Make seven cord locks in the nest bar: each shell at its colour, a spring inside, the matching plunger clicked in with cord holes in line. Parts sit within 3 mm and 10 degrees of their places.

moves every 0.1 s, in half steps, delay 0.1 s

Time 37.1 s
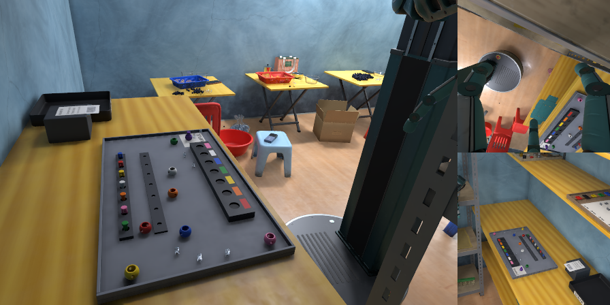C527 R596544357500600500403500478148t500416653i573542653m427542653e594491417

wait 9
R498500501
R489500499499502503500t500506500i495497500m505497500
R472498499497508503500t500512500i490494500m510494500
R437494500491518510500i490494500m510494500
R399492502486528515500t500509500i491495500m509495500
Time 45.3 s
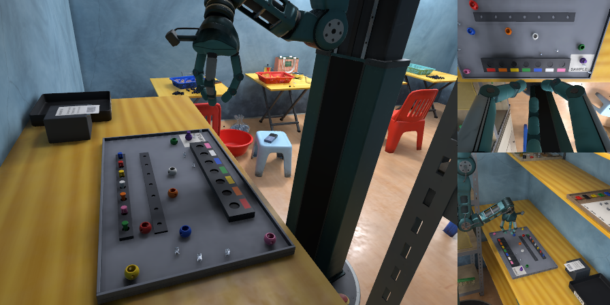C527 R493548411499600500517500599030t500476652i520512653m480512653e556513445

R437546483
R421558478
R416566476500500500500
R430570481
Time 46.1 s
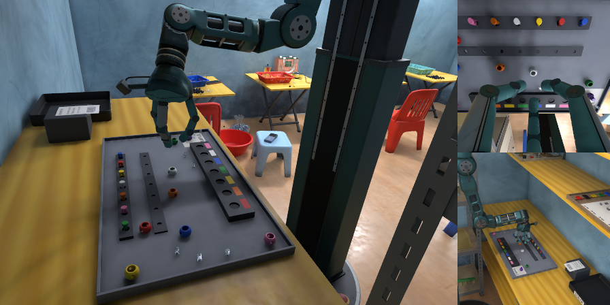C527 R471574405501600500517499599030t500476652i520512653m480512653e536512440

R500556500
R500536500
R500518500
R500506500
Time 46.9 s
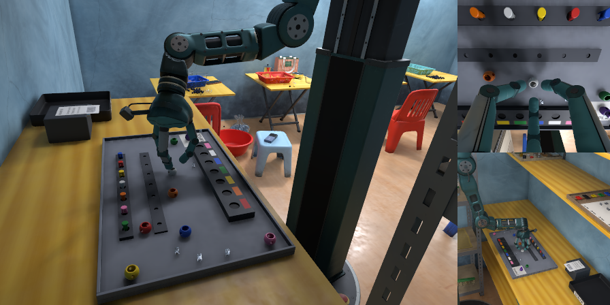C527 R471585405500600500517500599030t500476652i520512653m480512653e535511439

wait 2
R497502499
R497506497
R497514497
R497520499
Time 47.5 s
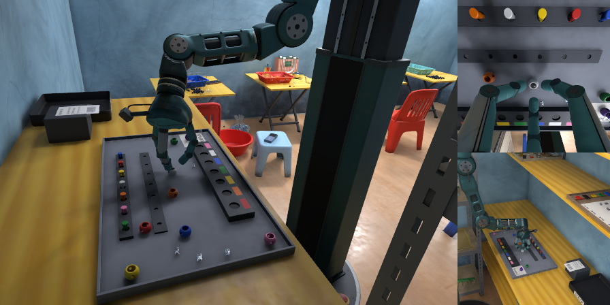C527 R470586404500600500517500599030t500476652i520512653m480512653e534511439

R497524499
R500526500
R502520499
R500512500
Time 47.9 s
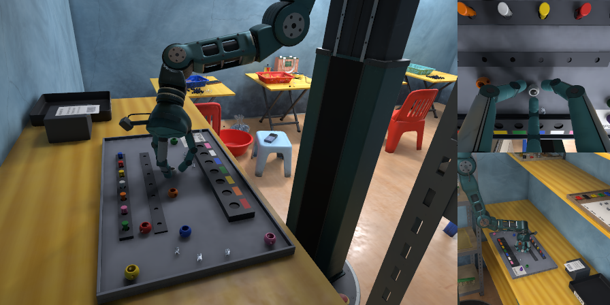C527 R470591404500600500517500599030t500476652i520512653m480512653e532511438

R500506500
hold
hold
R500496500
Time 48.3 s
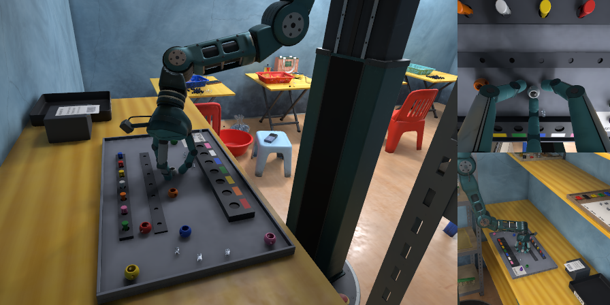C527 R470592404500600500517500599030t500476652i520512653m480512653e532511438

R500492500t500503500i497498500m503498500
Rt500505500i495497500m505497500
hold
Rt500505500i495497500m505497500
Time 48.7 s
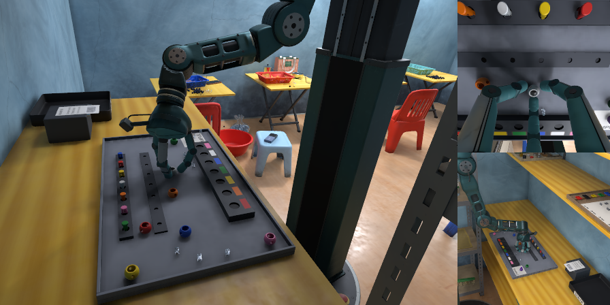C527 R470591404500600500517500599022t500480652i517510653m483510653e533511438

Rt500505500i495497500m505497500
Rt500505500i495497500m505497500
Rt500503498i495497497m505497497
Rt500508495i488493492m513493492
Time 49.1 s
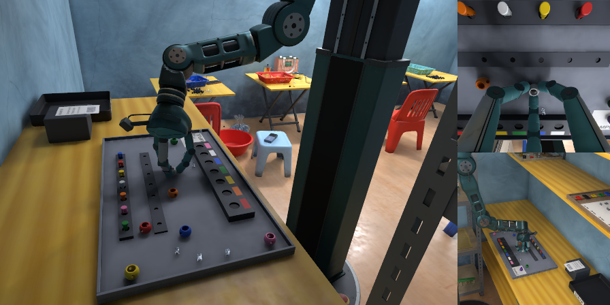C527 R470591404500600500517500599017t500483653i514508654m485508654e533511438

Rt500514492i481489487m520489487
Rt500516492i480488487m520488487
hold
Rm519489488
hold
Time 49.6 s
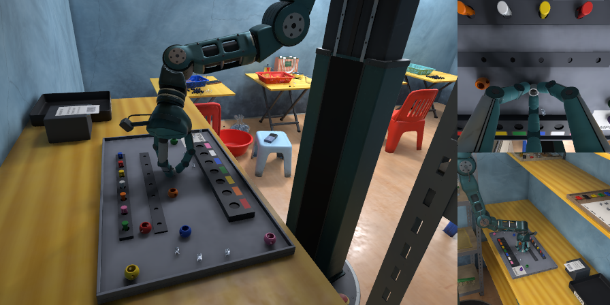C527 R470591404500600500517500599014t500484652i513508652m487508652e533511438

hold
R500496500
R500492500
R500486500
R501478502500502500500
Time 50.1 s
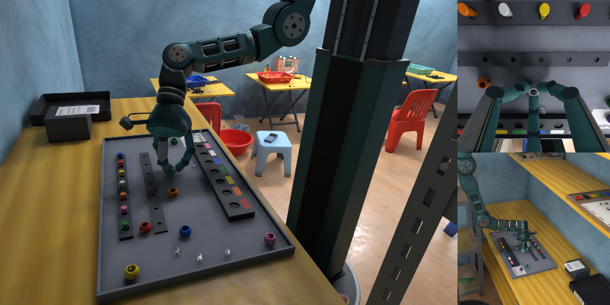C527 R470589404500600500517500599014t500484652i513508652m487508652e533511439

R508476510500506500500
R518480521500514500500
R531488536500526500500
R543494551500536500500
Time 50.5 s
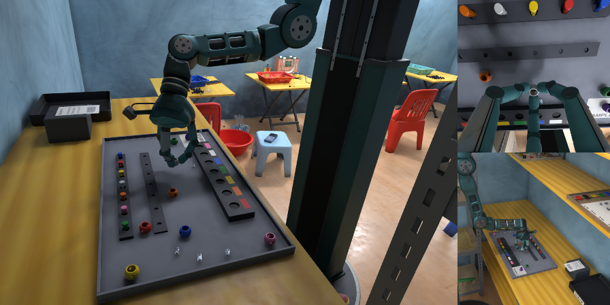C527 R473585409500600500528500596014t500484652i513508652m487508652e541512441

R551498563500542500500
R554500566500544500500
R547500558502540499500
R536500545502532499500
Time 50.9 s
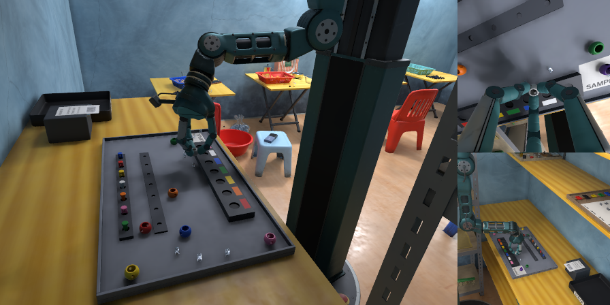C527 R484585422500600500556500583014t500484652i513508652m487508652e558513445

R522502527500520500500
R511502513
R501500504502502499500
hold
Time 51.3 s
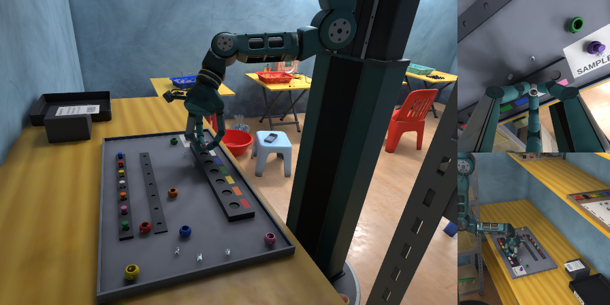C527 R487585426500600500563500577014t500484652i513508652m487508652e563513445

R500500500
hold
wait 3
R500502500
R500504500
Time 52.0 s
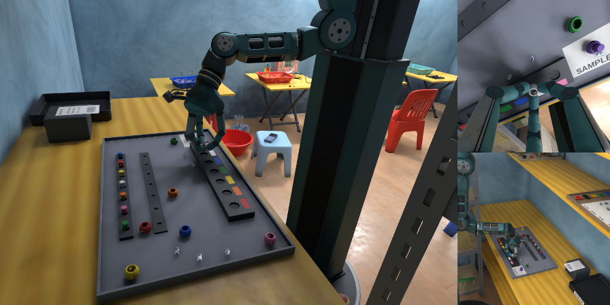C527 R487585426501600500563500577014t500484652i513508652m487508652e562513445

R500510500i481488488
R501514502i481488488
R503514501i481488488
R500508500t500511494i486490491m514491491
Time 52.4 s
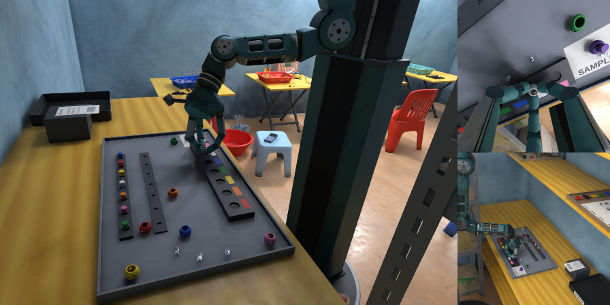C527 R488587426501600500563500577014t500484652i513508652m487508652e562513445

Rt500504498i495497497m505497497
Rt500499500i501500500m499500500
Rt500499500
Rt500498500i501501500m499501500
Rt500498500i502501500m498501500
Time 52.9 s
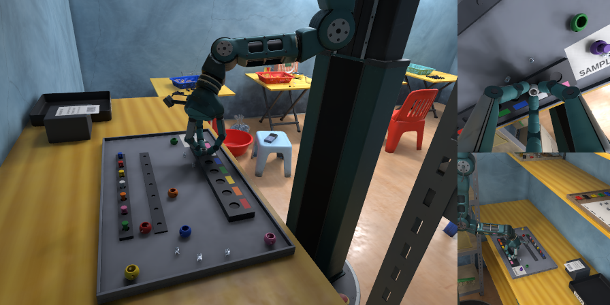C527 R487588426500600500563500577019t500481652i515509653m485509653e562513445

Rt500498500
hold
Ri502501500m498501500
Rm498501500
hold
Rt500499500
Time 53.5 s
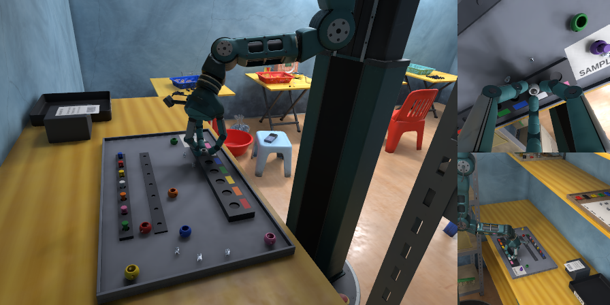C527 R487588426501600500563500577025t500479652i518510652m482510653e562513445

hold
Rt500497500i503501500m497501500
R500494500
R500488500
R494482506500496500500
R485478513500492500500
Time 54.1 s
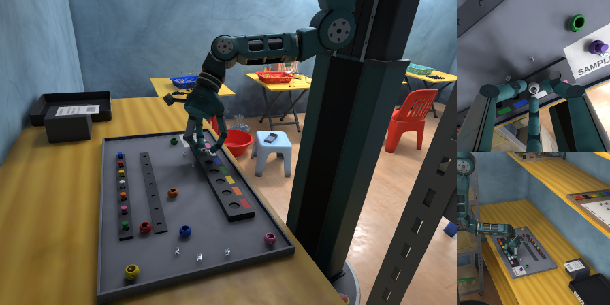C527 R487585427500600500563500578030t500477652i521512653m480512653e562513444

R467484528500482500500
R447494543500472500500
R432500556500462500500
R427500565500458500500
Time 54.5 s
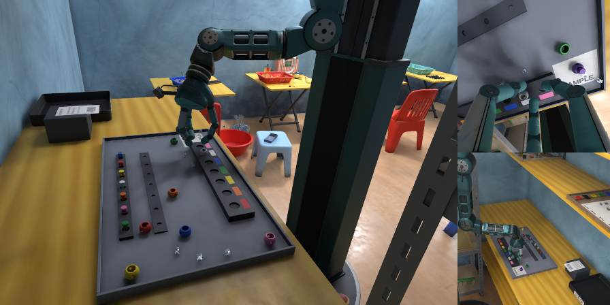C527 R477584435500600500546500589031t500476652i521512653m479512653e549513444

R431500559500462500500
R446500548500470500500
R468500530500480500500
R484500514500490500500
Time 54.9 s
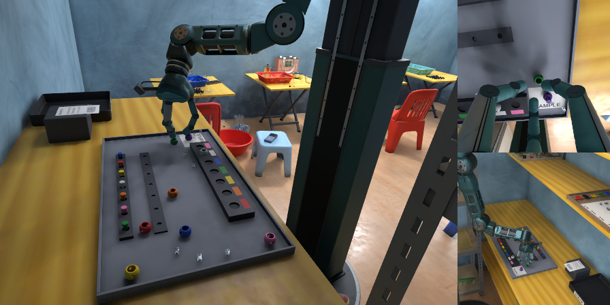C527 R465584445500600499525501597031t500476652i521512653m479512653e532511448

hold
hold
hold
hold
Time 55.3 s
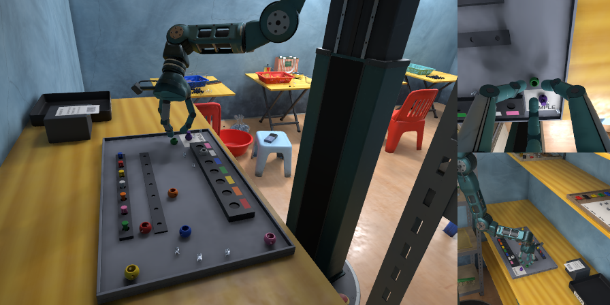C527 R465584446500600500523500597031t500476652i521512653m479512653e531510449

hold
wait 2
R498506501
R496514501
R496524501
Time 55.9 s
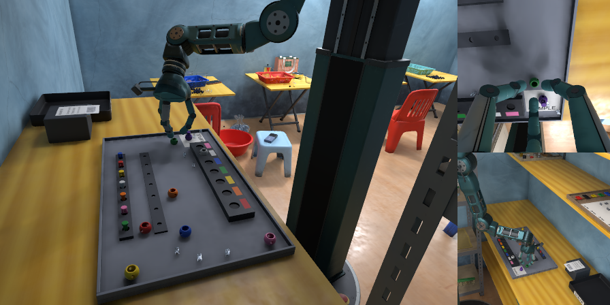C527 R464585446500600500523500597031t500476652i521512653m479512653e530510449

R498530501t500502500i497499500m503498500
R498526501t500504500i496497500m505497500
R500518500
Rt500504501i495497500m505497500
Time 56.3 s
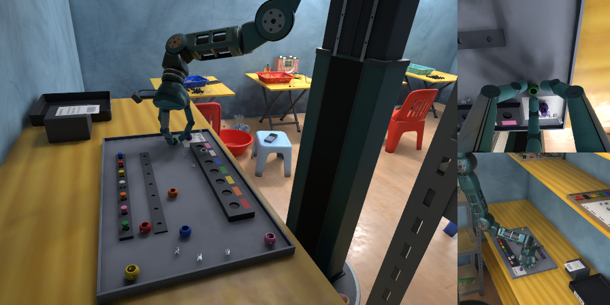C527 R464591446500600500523500597023t500480652i518510653m483510653e528509449

Rt500504501i495497500m505497500
R500500500t500505500i495497500m505497500
Rt500501499i499499499m501499499
Rt500507496i492495495m509495495
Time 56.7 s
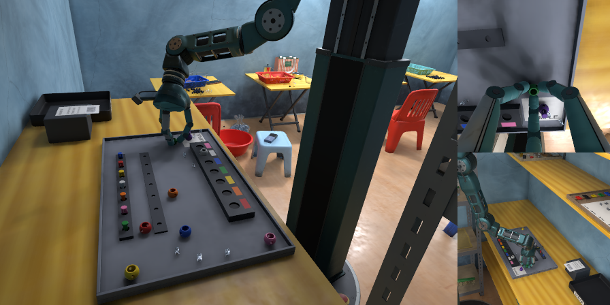C527 R464591446500600500523500597017t500482653i515509653m486508654e528509449

Rt500513493i484491490m516491490
Rt500517492i479488487m521488487
R500498500
R500492500m519489488
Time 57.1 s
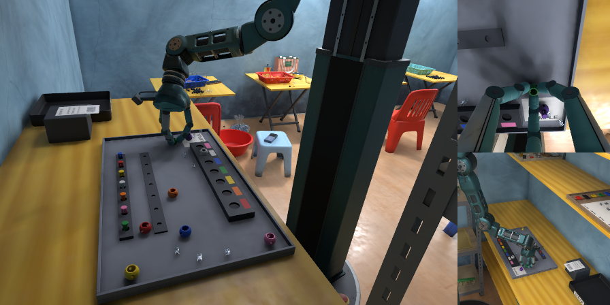C527 R464591446500600500523500597014t500484652i514508652m488507652e528510449

R500484500
R501476497
R506472492502496499500
R513472483502490499500
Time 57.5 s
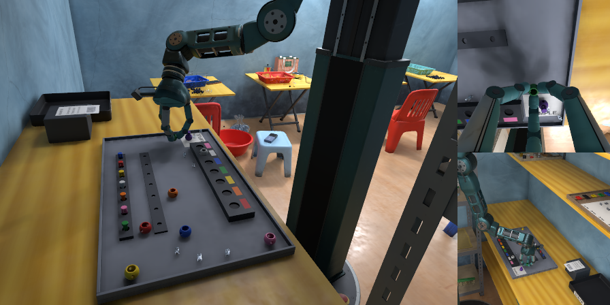C527 R464586445500600500522500597014t500484652i514508652m487507652e530510449

R526482464500482500500
R541490446498474501500
R554496429500466500500
R562500416500460500500
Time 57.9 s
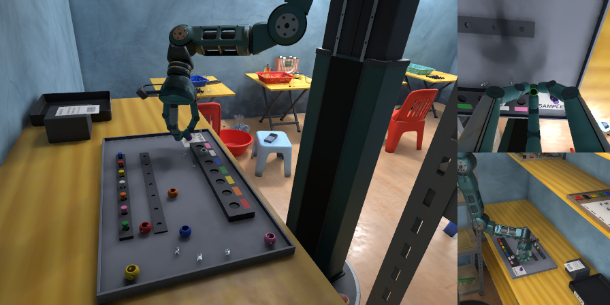C527 R473583435500600500504500600014t500484652i514508652m487507652e538512445

R566500408500458500500
R568500407499456498500
R564500415497458499500
R559502423497462499500
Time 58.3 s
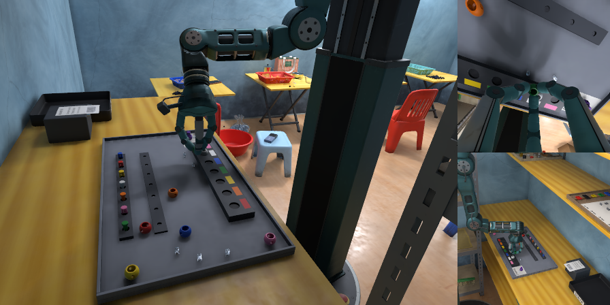C527 R487583415500600501472499596014t500484652i514508652m487507652e546513443

R547504438498470501500
R533506455498480501500
R518506473499488498500
R508506487499494498500
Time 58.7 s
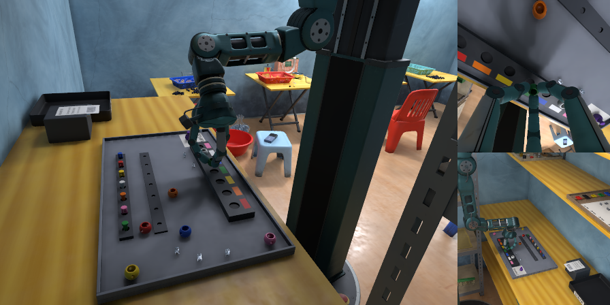C527 R495584405500600501456499590014t500484652i514508652m487507652e548513442

hold
hold
hold
R500500500
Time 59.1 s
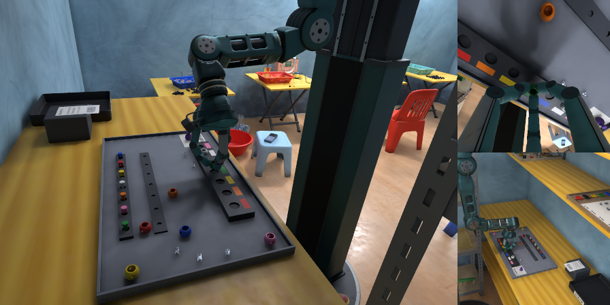C527 R495585404500600500456500590014t500484652i514508652m487507652e548513442

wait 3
R500502500
R502504499
R502508499
R502514499
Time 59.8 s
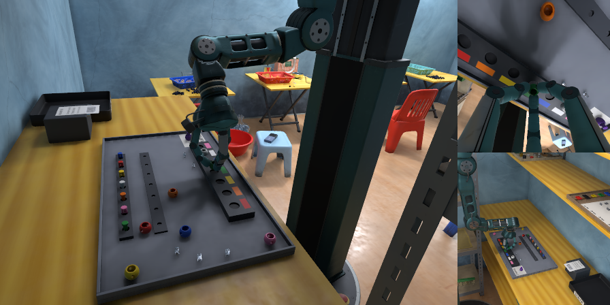C527 R495586404500600500456500590014t500484652i514508652m487507652e548513442

R500512500
R497508499t500512494i485491491m515492491
Rt500504498i495497497m505497497
Rt500499500i501500500m499500500
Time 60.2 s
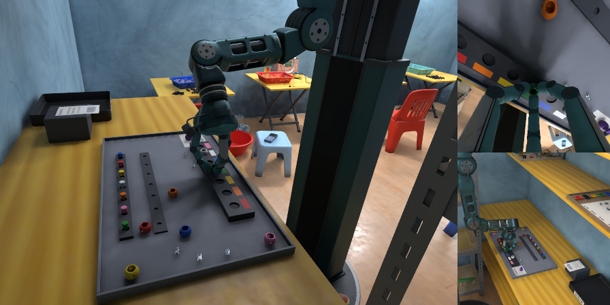C527 R495588404500600500456500590014t500484652i514508652m487507652e547513442

Rt500499500
Rt500498500i501501500m499501500
Rt500498500i502501500m498501500
Rt500497500i502501500
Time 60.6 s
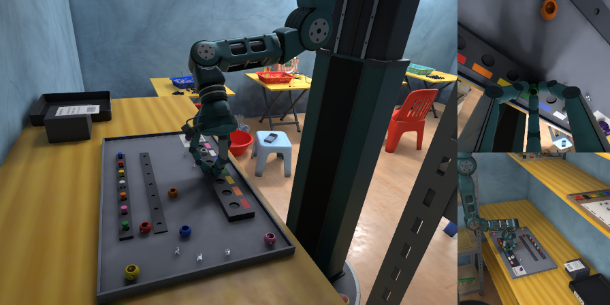C527 R495588404500600500456500590019t500481652i516509652m485508652e547513442

Rt500498500
Rt500499500m498501500
Ri501501500m498501500
Rm498501500
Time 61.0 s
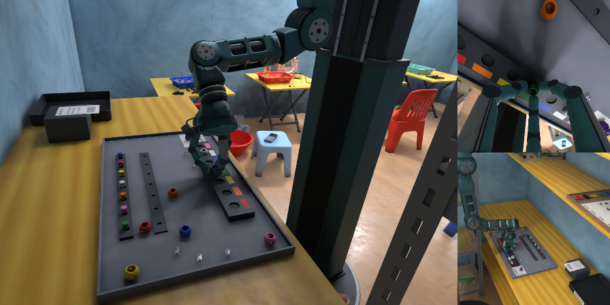C527 R495588404500600500456500590023t500479652i517510652m484510652e547513442

hold
hold
R500494500t500497500i503502500m497502500
R500488500
R496480495500504500500
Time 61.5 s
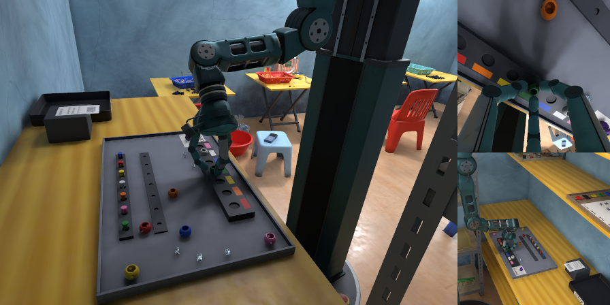C527 R495587404500600500456500590027t500478652i519511652m481511652e548513442

R487478487500512500500
R470484468500528500500
R454494450500546500500
R441500438500558500500
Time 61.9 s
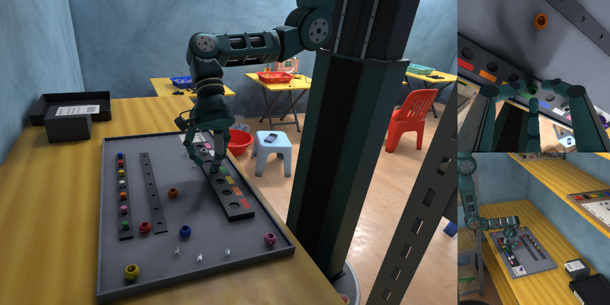C527 R491583399500600500470500595031t500476652i521512652m479512653e544513440

R433502432500564500500
R438504436498558501500
R451506449499546503500
R471506470499530503500
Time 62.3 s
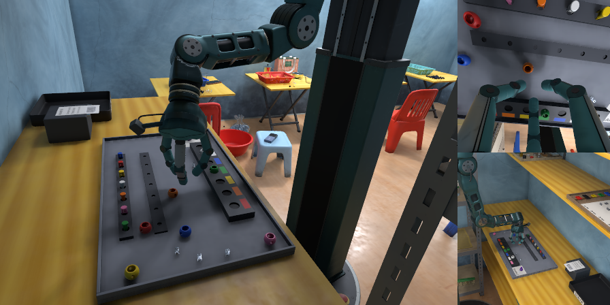C527 R478584386501600500513500599031t500476653i521512652m479512653e535511434

R487506485498516501500
R496504495500506500500
hold
hold
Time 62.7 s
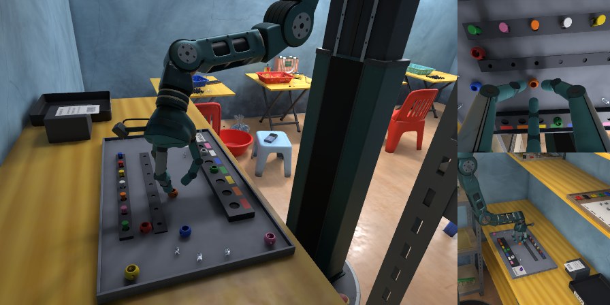C527 R475585382501600500524500597031t500476653i521512652m479512653e533510432

hold
hold
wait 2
R498500501500510500500
R498500501500522500500
